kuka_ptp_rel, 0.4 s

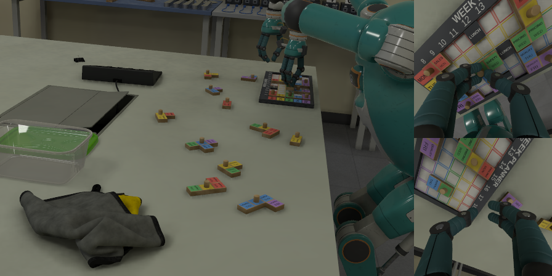R joints 110 110 -82 112 103 -81 -11, 435 -439 88, -1 0 -100, 80 60 -1, 16, tips 0 -17 146, 12 16 147, -12 16 147. L joints 135 -6 -83 63 -80 82 -32, 346 -274 49, 2 -1 -100, -63 -78 0, 2, tips 0 10 146, 12 -10 147, -12 -9 147. Torso joints 331. Base. Camera 355 1633 539, 13 -92 -36, -98 -17 7

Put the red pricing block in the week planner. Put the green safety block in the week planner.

R: GRIP(16.6)
L: PTP_REL {A1 -0.74, A2 -0.41, A3 -0.64, A4 -0.25, A5 -0.48, A6 -0.65, A7 -0.03}
L: GRIP(0.0)
